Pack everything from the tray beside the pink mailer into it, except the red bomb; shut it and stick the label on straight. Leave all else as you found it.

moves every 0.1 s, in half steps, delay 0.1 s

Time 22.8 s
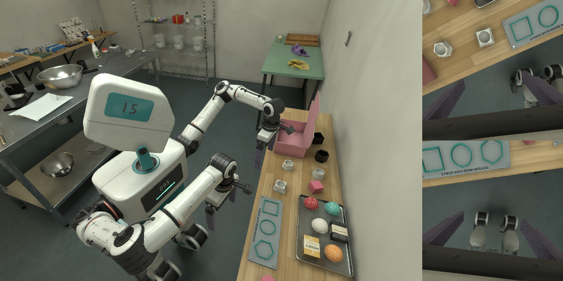C541 R503678351500600500441500419128e450622299 L553671416500600500441500419128e512618477

hold
E492501
E470503
E439505
E406508
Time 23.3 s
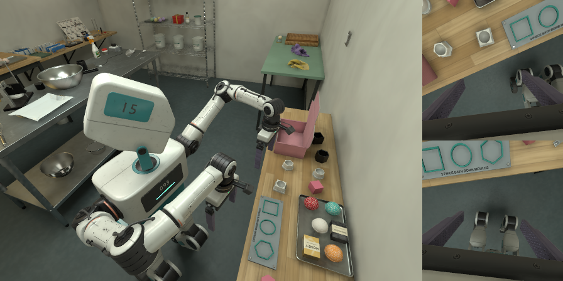C541 R503678351500600500441500419128e450622299 L553671416500600500441500419128e512618477

E378510
E360512
E353512
E358512
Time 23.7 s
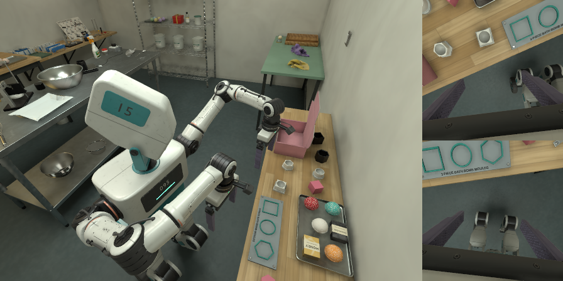C541 R503678351500600500441500419128e450622299 L553671416500600500441500419128e512618477

E375511
E401509
E435506
hold
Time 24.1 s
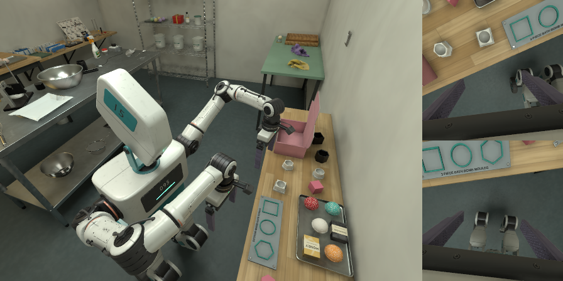C541 R503678351500600500441500419128e450622299 L553671416500600500441500419128e512618477

hold
hold
hold
hold
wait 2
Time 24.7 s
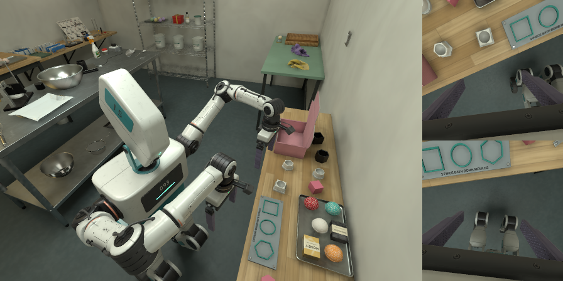C541 R503678351500600500441500419128e450622299 L553671416500600500441500419128e512618477

R500496500 L500496500
R500486500e500486500 L500486500e500486500
R500472500e500470500 L500472500e500470500
R500460500e500460500 L500460500e500460500
R500452500e498456501 L500450500e499456498
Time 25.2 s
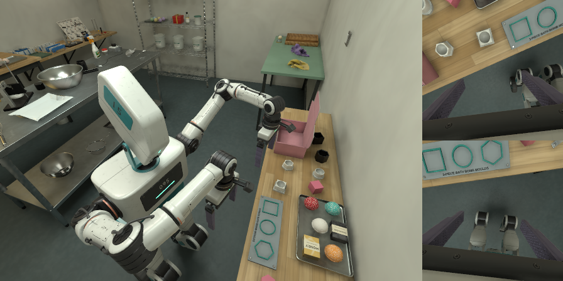C541 R503674351500600500441500419128e450619299 L554668416500600500441500419128e512614477

R500452500e500456503 L500452500e499456498
R500454500e500458500 L500456500e499458498
R500458500e500460500 L500460500e500460500
R500460500e500460500 L500460500e500460500
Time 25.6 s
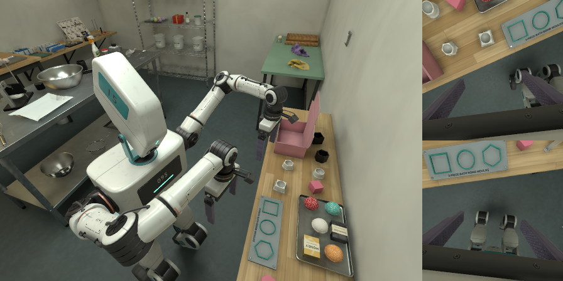C541 R503662351500600500441500419128e450607299 L554656416500600500441500419128e511602477

R500462500e500460500 L500462500e500460500
R500462500e500462500 L500462500e500460500
R500464500e502462499 L499464498e501462502
R500460500e500460500 L500460500e500460500
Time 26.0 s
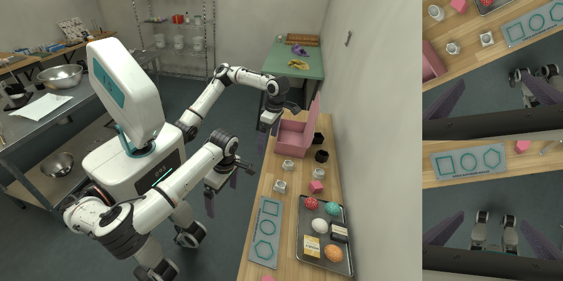C541 R503655351500600500441500419128e450600299 L554648416500600500441500419128e511596477

R500460500e500460500 L500460500e500460500
R500464500e500462500 L500462500e501462502
R500472500e500464497 L500472500e503466503
R500484500e500476497 L500484500e503476503
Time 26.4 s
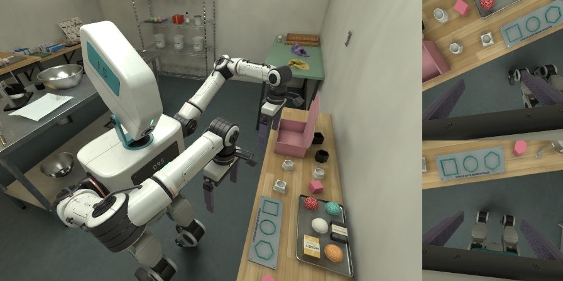C541 R503646351500600500441500419128e450591299 L553640416500600500441500419128e512587477

hold
hold
hold
hold
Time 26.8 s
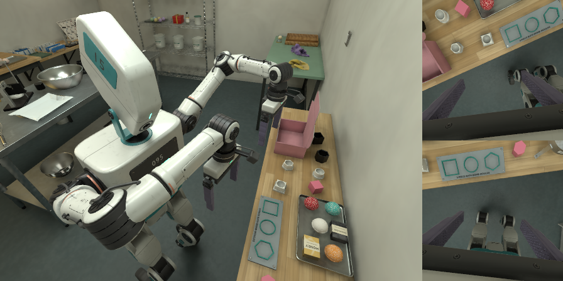C541 R503644351500600500441500419128e450588299 L553638416500600500441500419128e512584477

hold
B500500501
B500500505
B500500512
B500500518
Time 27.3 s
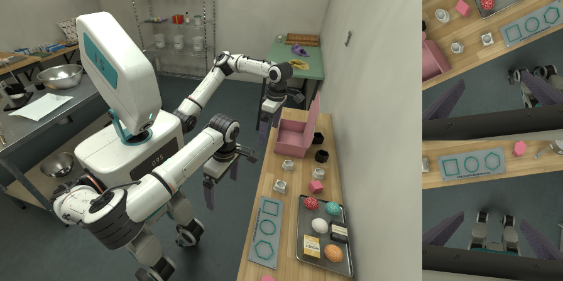C541 R503644351500600500441500419128e450588299 L553638417500600500441500419128e511584478

B500500523
R501500502 B500500529
L500500503 B500500535
B500500540
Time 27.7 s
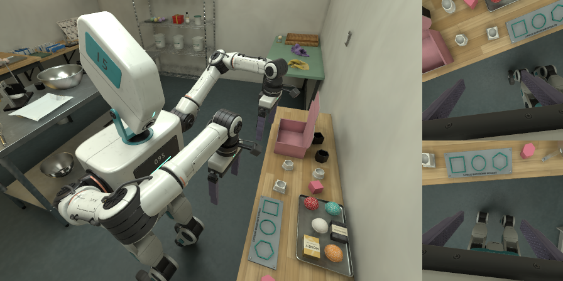C541 R506644358500600500447500415128e457588302 L551638426500600500447500415128e505584484

B500500545
B500500550
B500500555
B500500559
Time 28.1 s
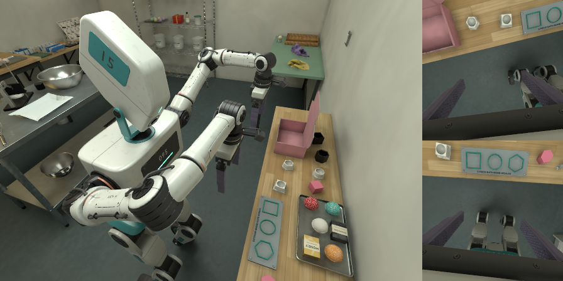C541 R510644370500600500460500409128e469588308 L545638444500600500459500409128e491584495

B500500563
B500500567
L498500501 B500500571
B500500574
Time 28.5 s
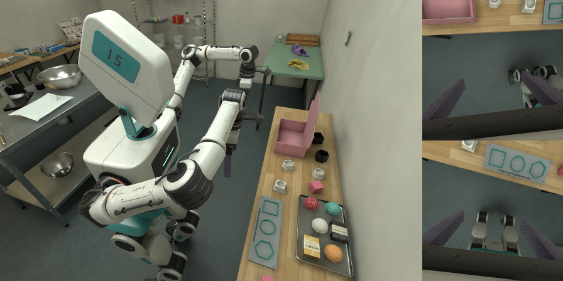C541 R512644391500600500481500402128e488588323 L530638471500600500481500402128e463584510

B500500576
B500500578
B500500580
R500500502 B500500581
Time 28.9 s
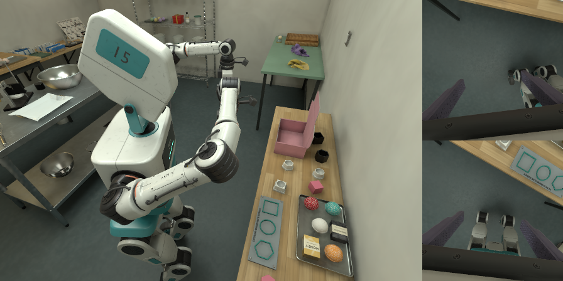C541 R510644410500600500502500400128e500588337 L511638493500600500501500400128e441584516

B500500582
B500500583
B500500584
B500500583
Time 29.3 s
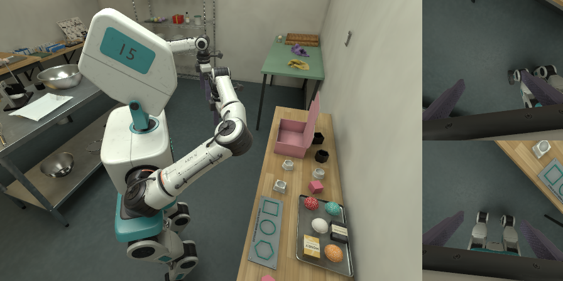C541 R501644436500600500530500405128e513588365 L479638515500600500530500405128e401584517

B500500582
B500500581
B500500579
B500500577
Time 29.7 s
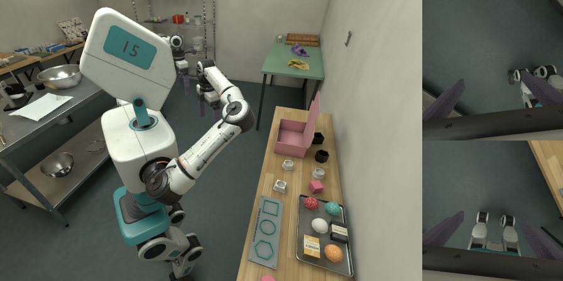C541 R490644453500600500551500414128e516588384 L450638525500600500550500414128e377584511

B500500575
B500500572
B500500569
B500500565
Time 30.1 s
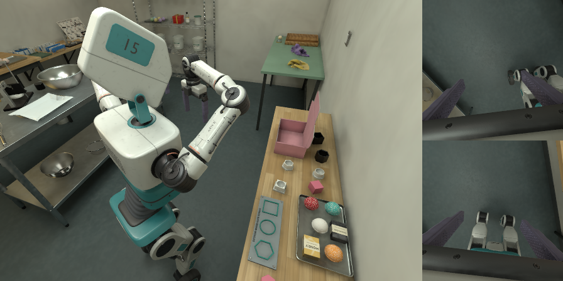C541 R473644468500600500569500428128e515588406 L418638528500600500569500428128e350584498

B500500561
R501500499 B500500557
B500500553
B500500548
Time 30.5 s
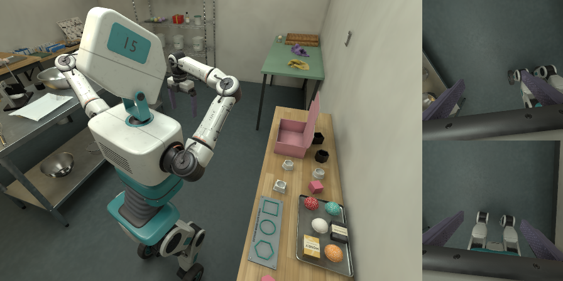C541 R456644477500600500583500444128e510588428 L389638525500600500583500444128e328584479

L501500502 B500500543
B500500537
B500500532
B500500527
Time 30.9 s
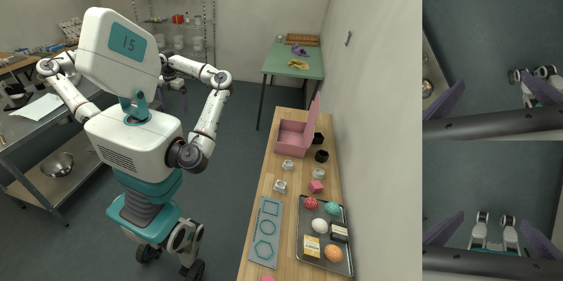C541 R445644481500600500589500455128e505588439 L372638520500600500589500455128e318584468

B500500521
L502500499 B500500514
R502500499 L503500501 B500500508
B501500503
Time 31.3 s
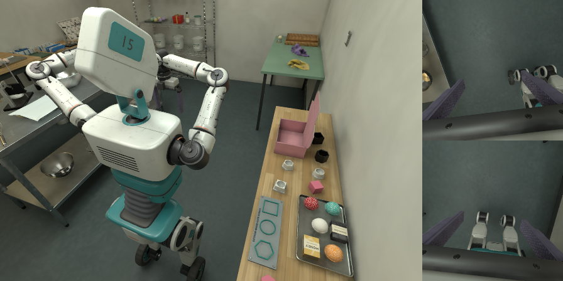C541 R440644483500600500592500460128e502588443 L365638517500600500592500460128e315584463

B506500501
B514500500
R502500504 B524500500
B534500500
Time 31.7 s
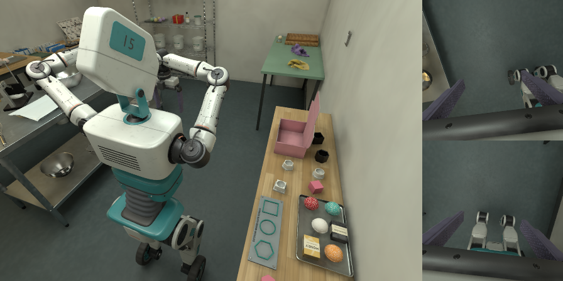C541 R441644486500600500592500461128e505588448 L366637521500600500592500461128e317584468

B542500500
B549500500
B555500500
B560500501
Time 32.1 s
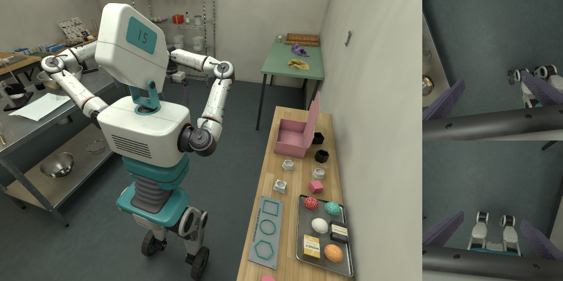C541 R449644504500600500592500461128e513588468 L374638539500600500592500461128e325584488

B563500501
B566500500
B567500500
B566500500
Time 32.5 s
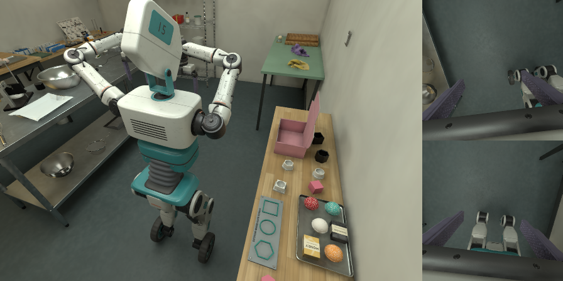C541 R459644528500600500592500461128e521588488 L384638562500600500592500461128e334584508

B564500500
B561500500
B557500500
B551500500
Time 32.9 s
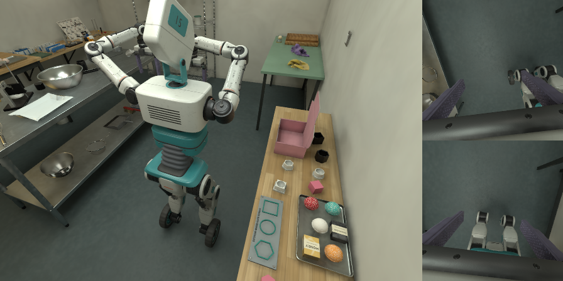C541 R471644557500600500592500461128e535588520 L396638592500600500592500461128e347584540

B544500500
B537500500
B528500500
B519500501
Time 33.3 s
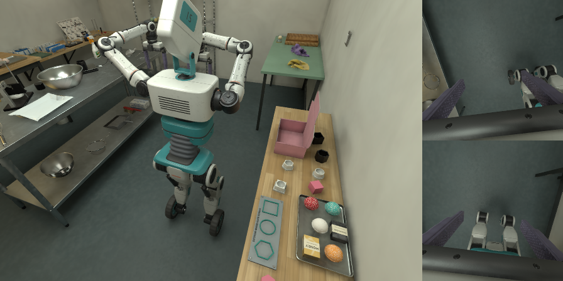C541 R479644575500600500592500461128e542588536 L404638609500600500592500461128e354584556

B509500500
B502500498
B500500492
B502500483
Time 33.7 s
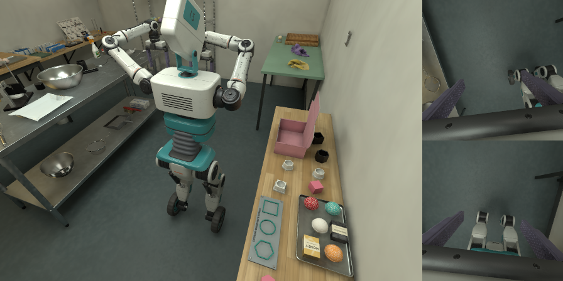C541 R480644578500600500592500461128e543588537 L405638612500600500592500460128e356584559

B504500474
L504500502 B506500466
R502500499 B507500458
B507500451
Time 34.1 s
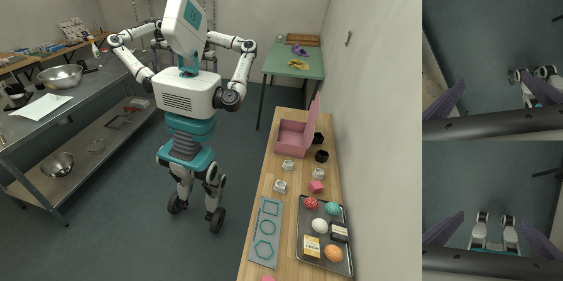C541 R489644577500600500588500453128e549588530 L418638618500600500588500452128e365584571

B508500445
L502500499 B509499439
B510499434
L503500500 B510499429
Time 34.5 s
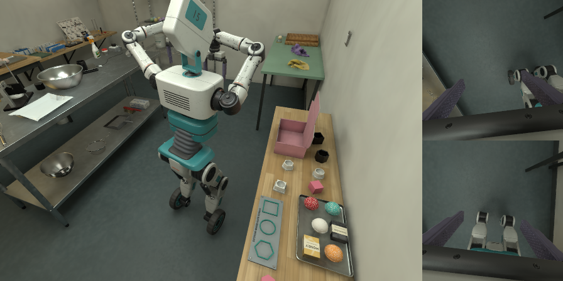C541 R504644574500600500580500440128e555588520 L440638626500600500580500440128e378584585

R501500499 B511499425
B511499423
B511500421
B511500420
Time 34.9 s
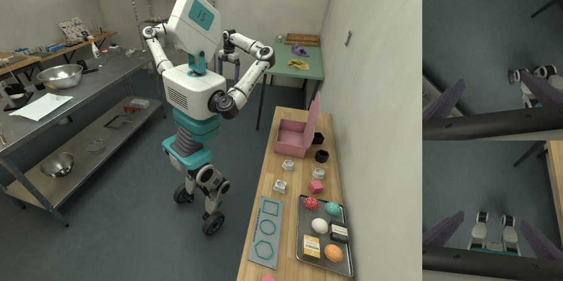C541 R528644564500600500561500421128e564588496 L479638631500600500561500421128e413583610

B512499420
B512499421
B511499422
B511499425
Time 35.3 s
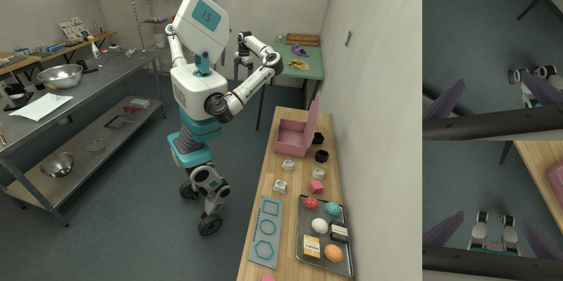C541 R548644550500600500540500408128e566588475 L517638626500600500540500408128e448583622

B510499429
B510499433
B509500438
B508500444
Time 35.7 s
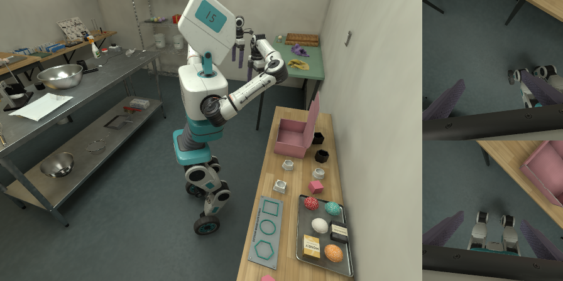C541 R560644535500600500522500402128e564588460 L545638616500600500522500402128e471583625

B507500451
L498500500 B506500458
B505500465
R500500502 L498500502 B504499473
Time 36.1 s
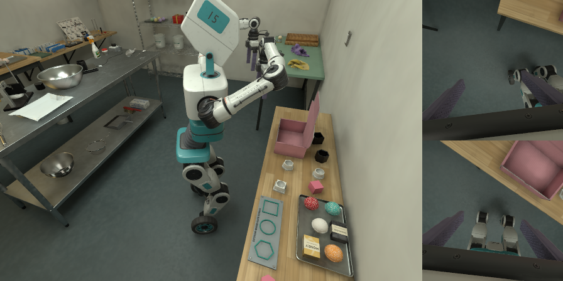C541 R568644521500600500506500400128e560588447 L565638604500600500506500400128e494583624

B503500481
B501500490
R498500502 L498500502
L498500502
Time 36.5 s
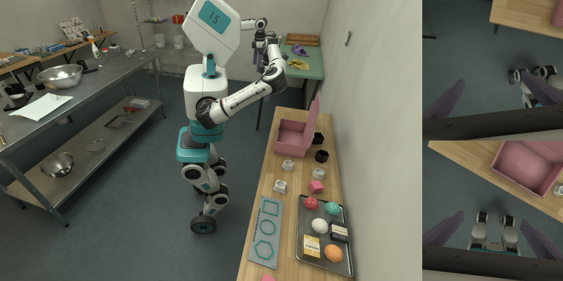C541 R570644516500600500500500400128e558588442 L573638598500600500500500400128e503584623

hold
hold
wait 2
E499499
E484498
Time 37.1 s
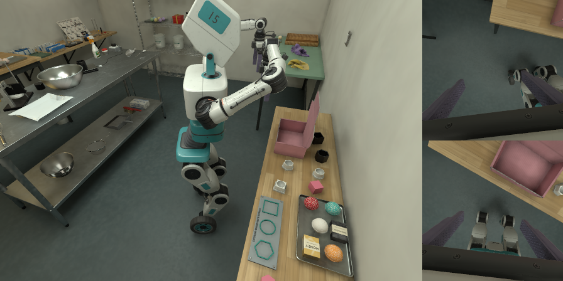C541 R570644516500600500500500400128e558588443 L572638598500600500500500400128e503584623

E457496
E432494
E423493
E437494
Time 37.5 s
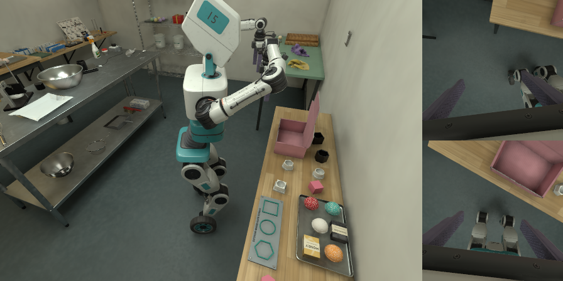C541 R570644516500600500500500400128e558588443 L572638598500600500500500400128e503584623

hold
hold
hold
hold
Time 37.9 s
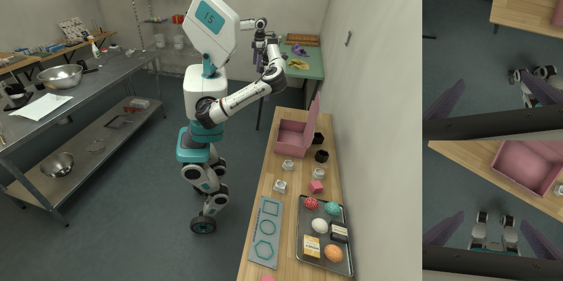C541 R570644516500600500500500400128e558588443 L572638598500600500500500400128e503584623

hold
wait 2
R510510471499506498460 L495536509499520498460
R522520440499510498460 L492572520496544495460
R528526424499512498460 L488598526492562493460
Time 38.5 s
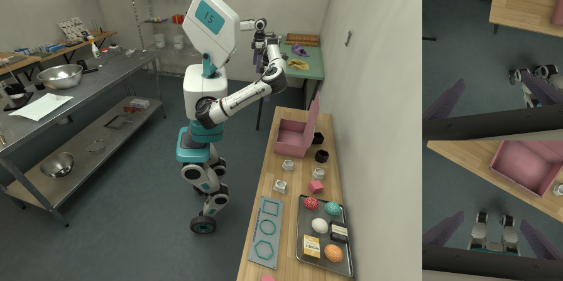C541 R571646511501600500497500400128e559589436 L572643600501600499489499401128e501591627

R530528414498514496500 L488612530492572493460
R533530404496518495500 L486618531492576493460
R540534394496518495470e485514414 L485616529492578493460
R540536390496518495500 L485616529494580492460
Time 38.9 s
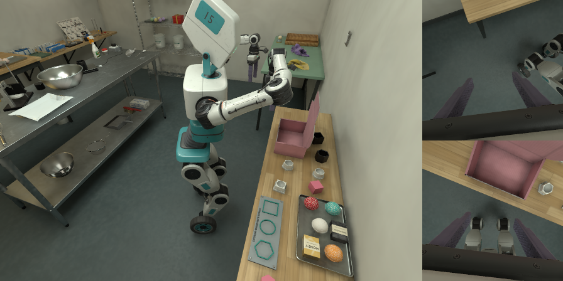C541 R578651494504600499487499401088e558592423 L569664606504600492444495417088e497612635

R540534390497520495500 L484618530493578490460e478658495
R538534390497520495500 L482618531494578492475e474628484
R538534390496520495500 L480616532495574494500e473586482
R540536389496520495500 L485598528495562494500e480548487
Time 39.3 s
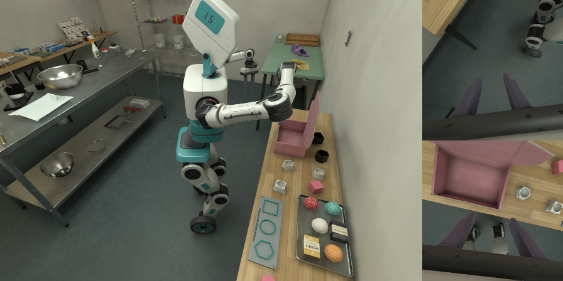C541 R586659470507600497472499404078e553597403 L566691612503598483407497464048e492645635

R540536389496520495500 L489576523497548495500
R538534390496518495500 L493540512499526498500
R540534389497518495500 L497512504500508500500
R540534389496520493500e465524455
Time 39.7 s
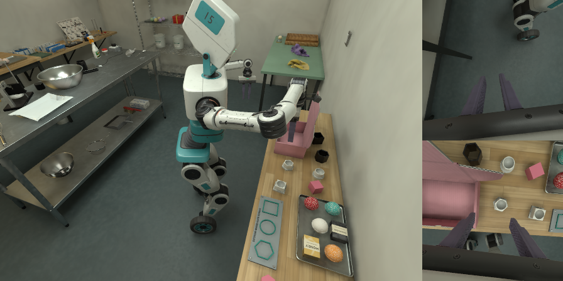C541 R595667445509599493458497409078e545604389 L563707617500598479400499499030e489652633

R538536390495520494500e466520461
R539534392496520495500e468520467
R540534391497520495500
R540534389497520495500
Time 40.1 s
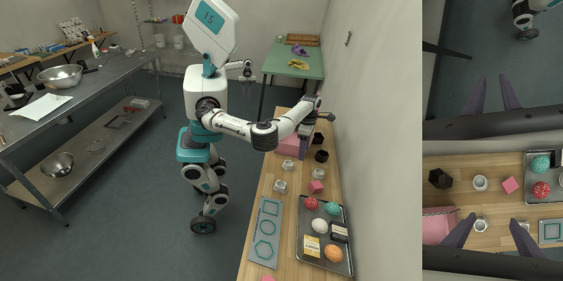C541 R605676418512599489443498418078e537611378 L563707617500598479400500500030e489652633

R538534390496520493500
R538536390495518494500
R539534392496518495500
R535530403497516495500
